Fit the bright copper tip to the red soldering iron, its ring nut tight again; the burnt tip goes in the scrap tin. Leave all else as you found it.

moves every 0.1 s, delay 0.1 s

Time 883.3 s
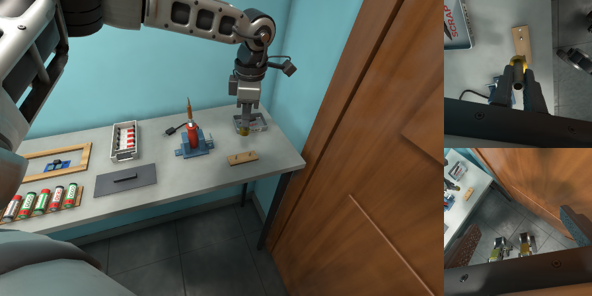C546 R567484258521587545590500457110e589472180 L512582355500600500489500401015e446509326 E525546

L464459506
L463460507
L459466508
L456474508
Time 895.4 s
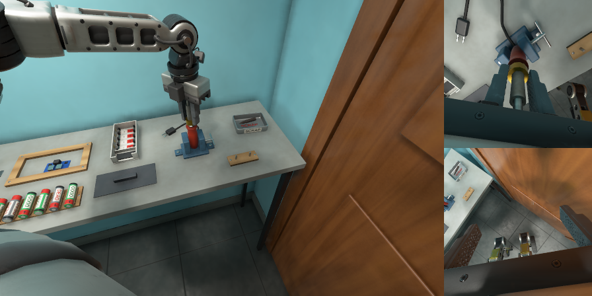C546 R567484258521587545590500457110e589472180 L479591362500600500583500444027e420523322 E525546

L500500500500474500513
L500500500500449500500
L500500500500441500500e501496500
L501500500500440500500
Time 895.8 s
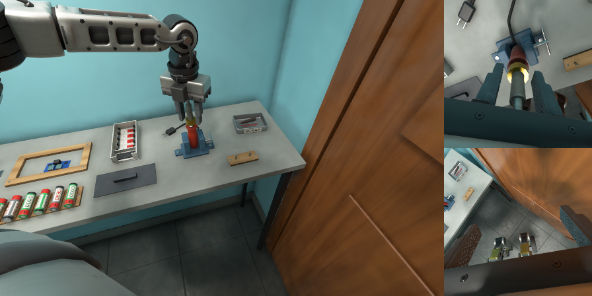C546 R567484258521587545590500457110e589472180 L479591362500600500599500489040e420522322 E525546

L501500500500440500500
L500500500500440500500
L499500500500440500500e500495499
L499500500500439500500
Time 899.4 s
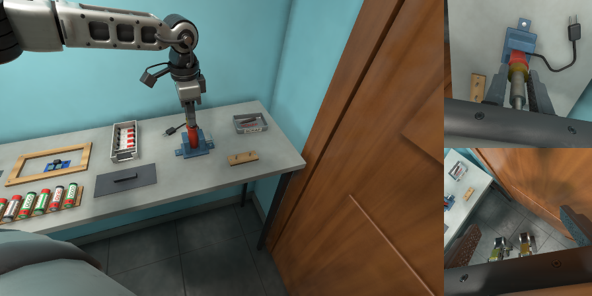C546 R567483258521587545590500457110e589472180 L479591362500600500481500598027e421520322 E525546

L501500500500560499500
L501500500500560500500
L501500500500561500500
L501500500500561500500e500500500
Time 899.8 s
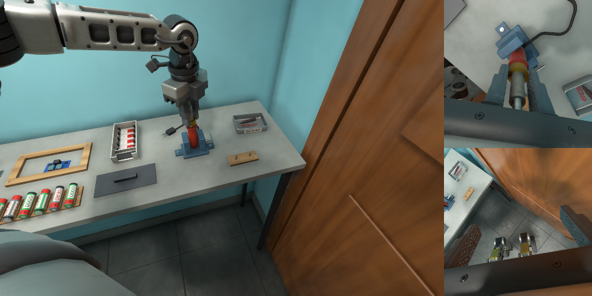C546 R567484258521587545590500457110e589472180 L479591362499600500574500568027e421522322 E525546

L501500500500560499500
L501500500500560500500
L500500500500560500500
L500500500500556500500e498501499
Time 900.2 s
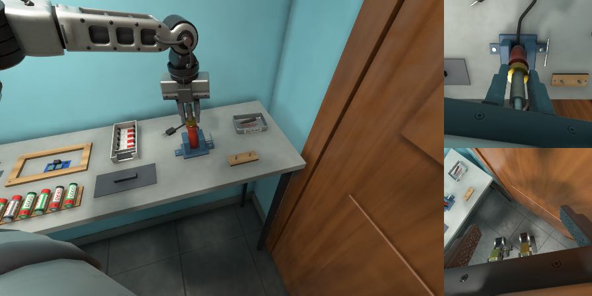C546 R567484258521587545590500457110e589472180 L479591362500600500599500484027e420523322 E525546

L500500500500536500500
hold
hold
hold
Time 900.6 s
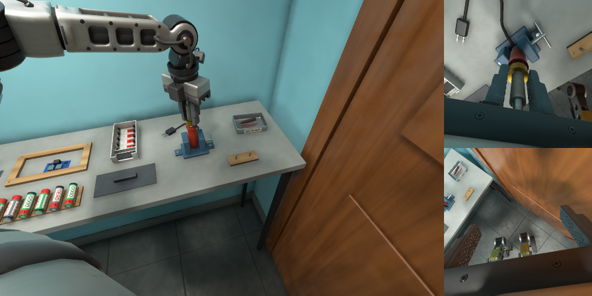C546 R567484258521587545590500457110e589472180 L479591362500600500583500445026e420523322 E525546

L500500500500475500514
L500500500500450500500
L500500500500441500500e501496500
L500500500500440500500
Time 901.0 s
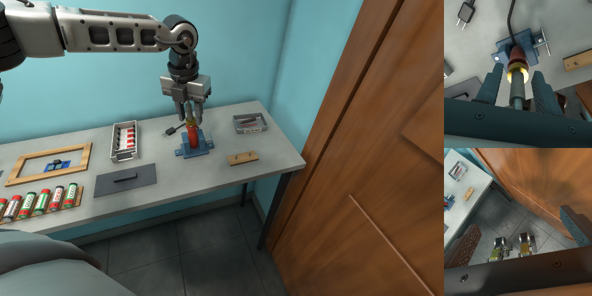C546 R567484258521587545590500457110e589472180 L479591362500600500599500489040e420522322 E525546

L500500500500439499500
L500501500500439499500
L500500500500440500500e501497500
L500500500500440500500
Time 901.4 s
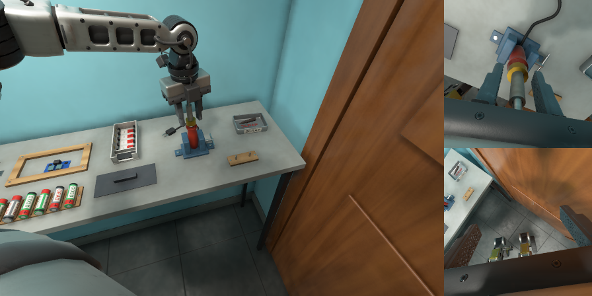C546 R567484258521587545590500457110e589472180 L479591362500600500570500571040e421522322 E525546

L500499500500440500500
L500500500500440500500e502495500
L500500500500440500500
L500500500500440500500
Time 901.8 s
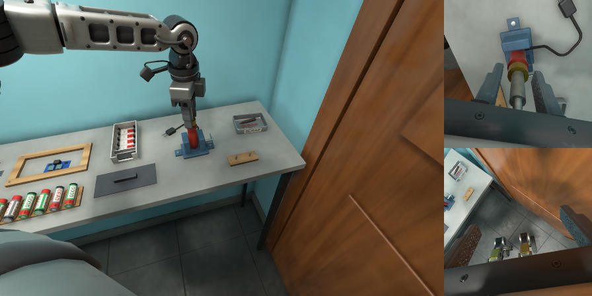C546 R567484258521587545590500457110e589472180 L479591362500600500488500599040e421520322 E525546

L500500500500440500500
L500500500500439500500e501497500
L500500500500439500500
L500500500500440500500
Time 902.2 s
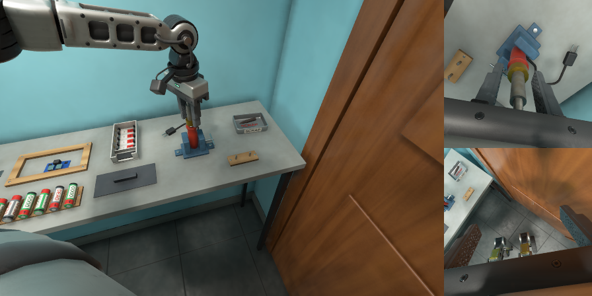C546 R567484258521587545590500457110e589472180 L479591362500600500421500562040e421519322 E525546

L500500500500440500500e502495500
L500500500500440500500
L500500500500440500500
L500500500500440500500
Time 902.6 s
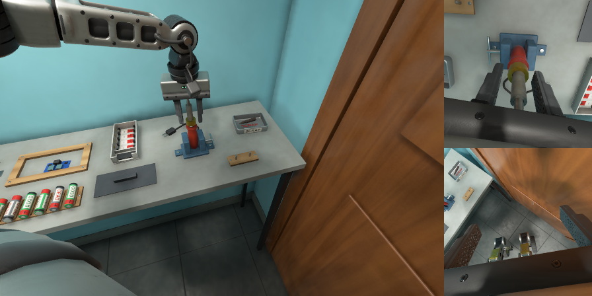C546 R567484258521587545590500457110e589472180 L479591362500600500406500466040e422518322 E525546

L500500500500440500500e502495500
L500500500500440500500
L500500500500440500500
L500500499500448500460
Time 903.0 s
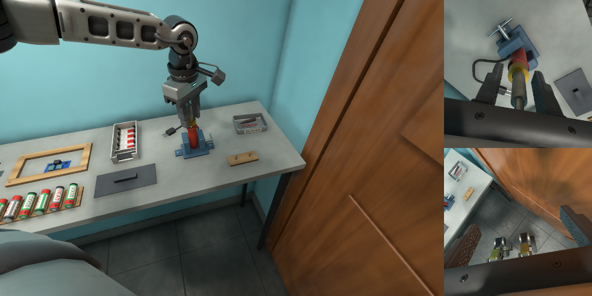C546 R567484258521587545590500457110e589472180 L479591362500600500468500405040e422516322 E525546

L500500500500489500500
L500500500500534500500e501499500
L500500500500556500500
L500500500500560500500
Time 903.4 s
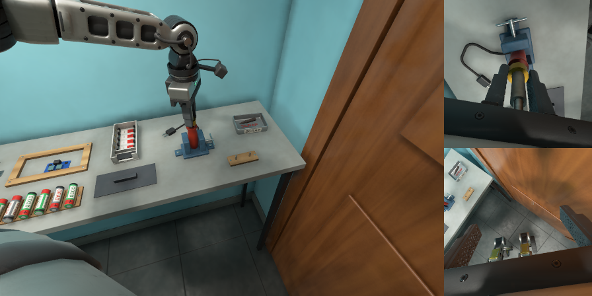C546 R567484258521587545590500457110e589472180 L479591362500600500464500407027e422516322 E525546

L500500500500561500500
L500500500500561500500
L500500500500560500500e499502500
L500500500500560500500
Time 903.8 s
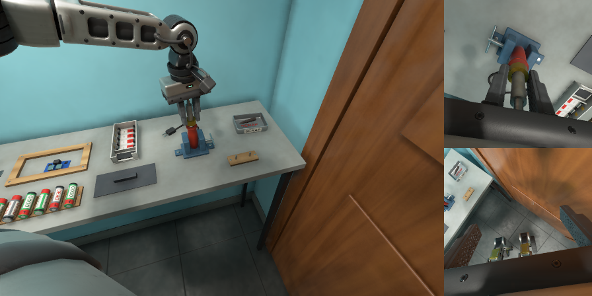C546 R567484258521587545590500457110e589472180 L479591362500600500408500460027e421518322 E525546

L500500500500560500500
L500500500500560500500
L500500500500561500500e500501500
L501500500500561500500
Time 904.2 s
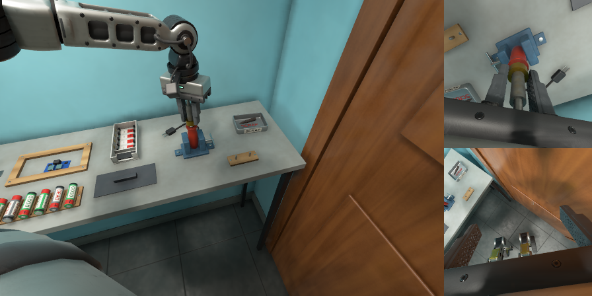C546 R567484258521587545590500457110e589472180 L479591361500600500417500556027e421519322 E525546

L501500500500560500500
L501500500500560500500
L501500500501561500500e499502500
L500500500500561500500
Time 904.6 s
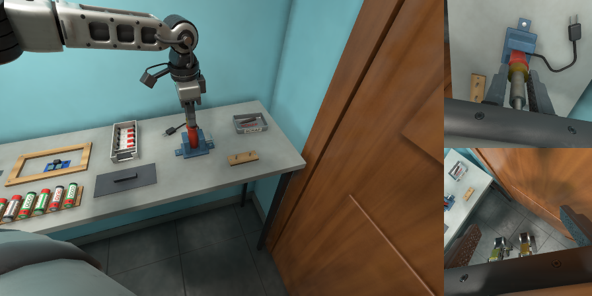C546 R567483258521587545590500457110e589472180 L479591362500600500493500600026e421521322 E525546

L500500500500560500500
L500500500500560500500e500500500
L500500500500560500500
L500500500500560500500
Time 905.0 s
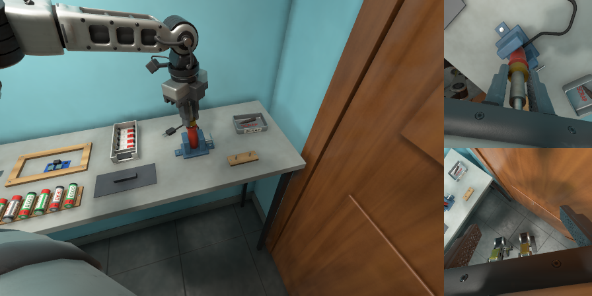C546 R567484258521587545590500457110e589472180 L479591362500600500574500568026e421521322 E525546

L500500500500560500500
L500500500500560500500
L500500500500561500500e500500500
L501500500500557500500
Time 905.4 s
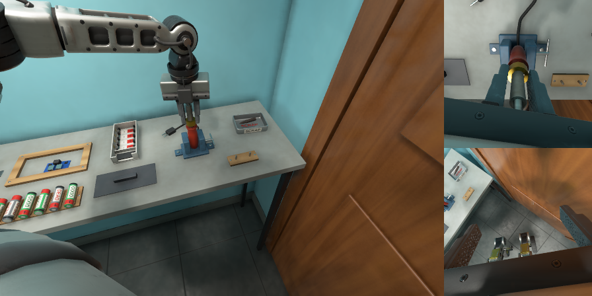C546 R567484258521587545590500457110e589472180 L479591362500600500599500485026e420523322 E525546

L501500500500535500500
L501500500500513500500
hold
hold
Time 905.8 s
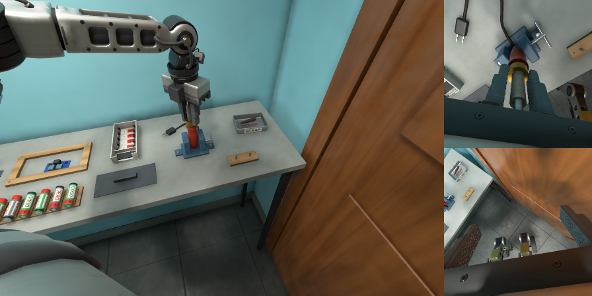C546 R567484258521587545590500457110e589472180 L479591362500600500583500444026e420523322 E525546

L500500500500474500514
L500500500500449500500
L500500500500441500500e501496500
L500500500500440500500
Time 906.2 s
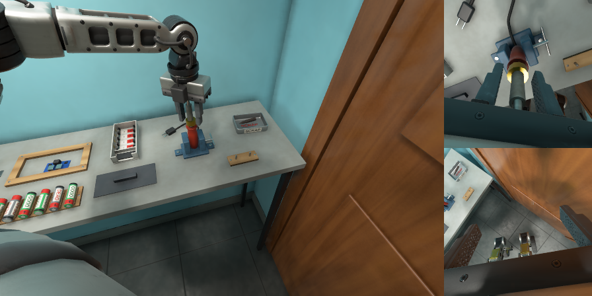C546 R567484258521587545590500457110e589472180 L479591362500600500598500478040e420523322 E525546

L500500500500440500500
L500501500500440500500
L500500500500440500500e501497500
L500500500500439500500
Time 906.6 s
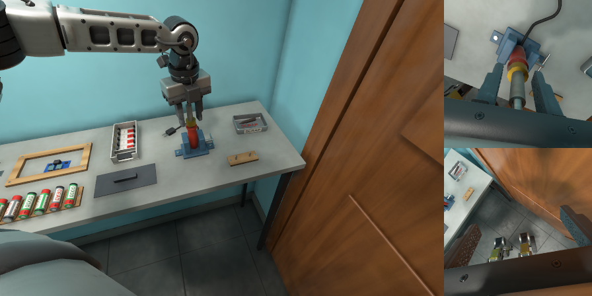C546 R567484258521587545590500457110e589472180 L479591362499600500571500571040e421522322 E525546

L500500500500439500500
L500500500500440500500e502495500
L500500500500440500500
L500499500500440500500
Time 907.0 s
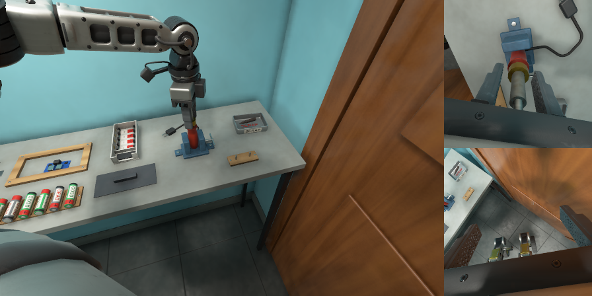C546 R567484258521587545590500457110e589472180 L479591361500600500500500600040e421520322 E525546

L500500500501440500500
L500500500501440500500
L500500500500440500500e500495499
L500500500500440500500
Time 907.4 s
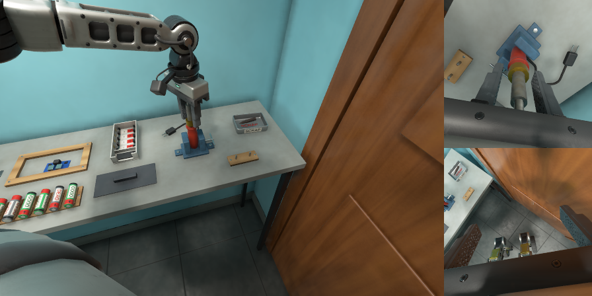C546 R567484258521587545590500457110e589472180 L479591361500600500415500553040e421519322 E525546

L500500500500440500500
L500500500500439500500
L500500500500439500500e502495500
L500500500500440500500
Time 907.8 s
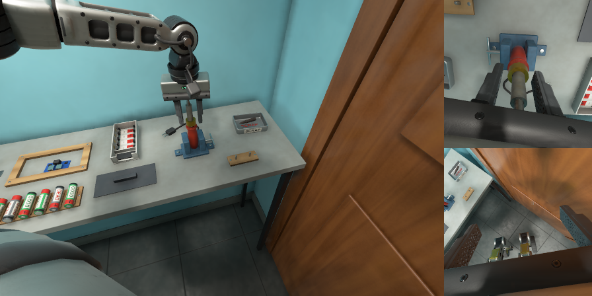C546 R567484258521587545590500457110e589472180 L479591362500600500406500466040e422518322 E525546

L500500500500440500500
L500500500500440500500
L500500500500440500500e503494500
L500500500500448500460
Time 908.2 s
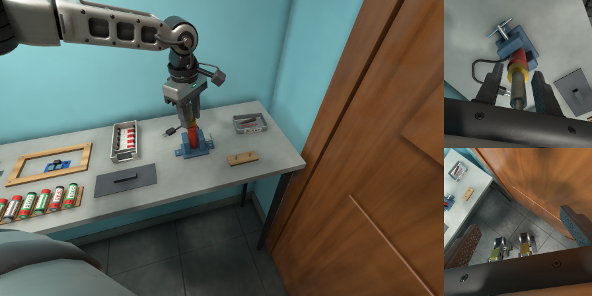C546 R567484258521587545590500457110e589472180 L479591362500600500468500405040e422516322 E525546

L500500500500490500500
L500500500500534500500
L500500500500556500500
L500500500500560500500
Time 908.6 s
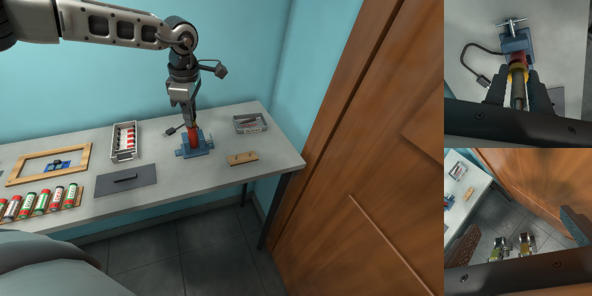C546 R567484258521587545590500457110e589472180 L479591362500600500464500407026e422517322 E525546

L500500500500560500500e501502501
L500500500500560500500
L500500500500561500500
L500500500500561500500
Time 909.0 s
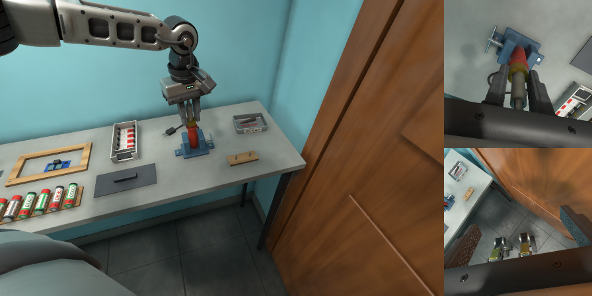C546 R567484258521587545590500457110e589472180 L479591362500600500405500470026e421518322 E525546

L500500500500560500500e500500500
L500500500500560500500
L501500500500560500500
L501500500500560500500
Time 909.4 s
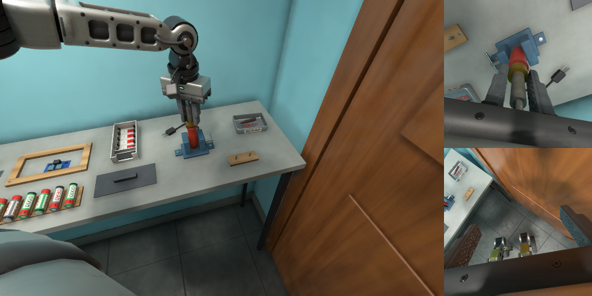C546 R567484258521587545590500457110e589472180 L479591362500600500417500556026e421519322 E525546

L501500500500561500500
L501500500500561500500
L501500500500560500500e500500500
L501500500500560500500
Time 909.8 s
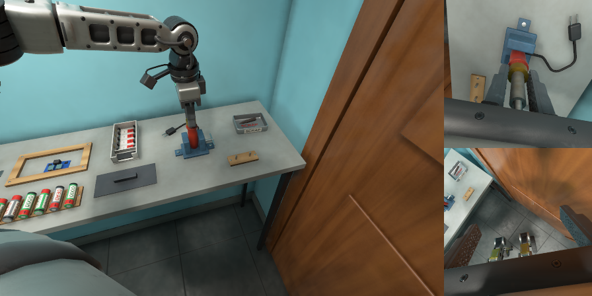C546 R567484258521587545590500457110e589472180 L479591362500600500493500600026e421521322 E525546

L501500500500561500500
L501500500500561500500
L501500500500560500500e500501500
L501500500500560500500
